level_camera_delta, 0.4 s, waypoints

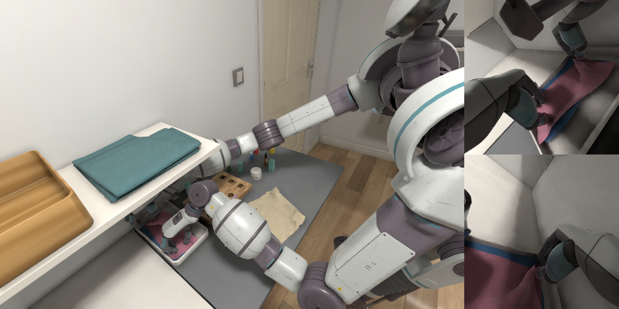R -436 711 585, -22 98 -1, -85 -19 -48, 21, tips 22 37 153, 30 77 154, 6 79 154. L -266 725 486, -5 100 -3, 88 6 48, 24, tips 21 -36 153, 29 -80 155, 6 -81 154. Base. Camera 755, -5 57 82, 100 9 0

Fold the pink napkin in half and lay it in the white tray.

R495497492497500506505t500499500i500507501m500501500 L500501500500500500501t500500500i500500500m500500500 B500500500
